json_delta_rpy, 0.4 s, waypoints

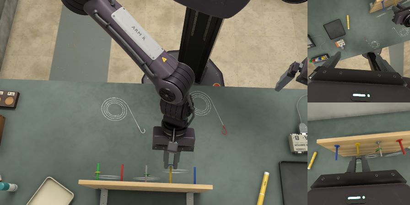R 579 128 209, 54 22 -81, 39 -92 1, 16. L 359 336 468, 0 0 -100, 0 -100 0, 110. Camera 700 132 1028, -31 -15 -94, -43 90 0

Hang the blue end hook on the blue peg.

{"right": {"position": {"x": -42.9, "y": 14.5, "z": 5.6}, "rotation": {"roll": 0.0, "pitch": 0.1, "yaw": 0.0}, "grip": 0.00}, "left": {"position": {"x": -0.2, "y": -0.4, "z": 0.2}, "rotation": {"roll": 0.1, "pitch": -0.1, "yaw": 0.0}}}
